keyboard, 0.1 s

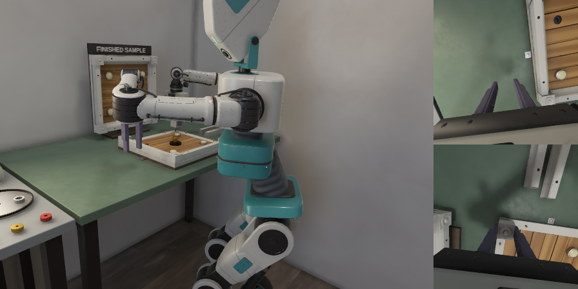R -195 403 1620, 1 100 0, 79 0 -61, 41. L -297 382 1122, 0 100 1, 65 0 76, 45. Base. Camera 476, 2 30 95, 100 -6 0

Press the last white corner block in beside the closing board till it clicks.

R> a1 f2 x8
